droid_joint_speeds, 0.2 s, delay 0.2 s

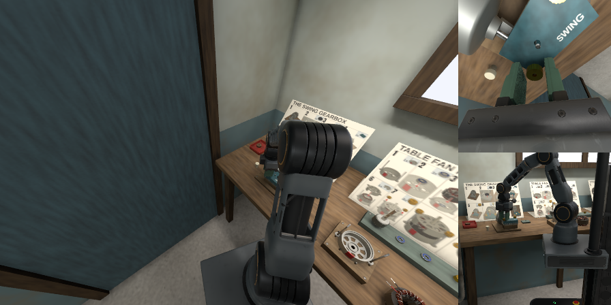R joints 27 17 114 0 49 86, 420 -183 90, 0 0 -100, -92 39 0, 29. Torso joints 396. Base. Camera 19 141 650, 70 -22 -68, -30 -95 0

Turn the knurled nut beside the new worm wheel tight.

[0.00, 0.00, 0.00, 0.01, 0.00, -2.08, 0.69, 0.000, 0.000, 0.000, 0.00]
